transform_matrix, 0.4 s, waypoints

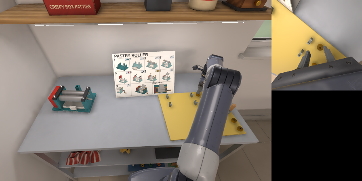R 627 -310 77, 1 3 -100, 85 -53 -1, 46. Base. Head -3 46. Camera 22 148 718, 69 -3 -72, -5 -100 0
matrix: 0.529 0.848 0.012 0.627 0.848 -0.529 0.031 -0.310 0.033 -0.006 -0.999 0.077; gripper: 0.046
base: 0.000 0.000 0.000
head: -0.047 0.803

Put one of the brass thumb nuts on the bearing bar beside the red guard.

matrix: 0.462 0.887 0.000 0.631 0.887 -0.462 0.001 -0.326 0.001 0.000 -1.000 0.056
